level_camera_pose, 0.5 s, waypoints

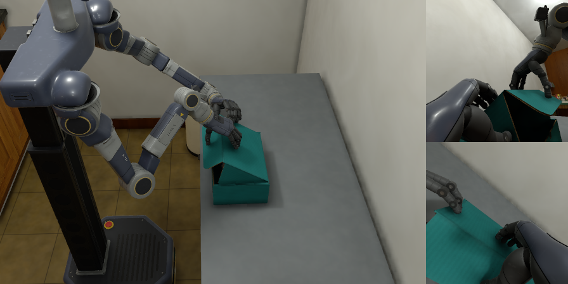R 26 1048 1099, -1 100 0, 100 1 5, 79, tips 15 0 124, 21 94 126, 4 94 125, -13 94 122, -27 95 107. L 41 1077 1230, 11 37 -92, -54 80 26, 57, tips 15 -10 124, 21 -83 126, 4 -83 125, -13 -83 121, -27 -85 110. Base. Camera 2044, 0 69 72, 100 0 0
R506762525499600500600501505079t500500500i500500500m500500500r500500500l500500500 L510769557511537408446580526057t500500500i500500500m500500500r500500500l500500500 B500500500

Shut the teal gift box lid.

R507763524505600500600495505056t500510501i500496500m500496500r500495500l500496501 L510769558511537408446580526055t500499500i500502500m500499500r500499500l500499500
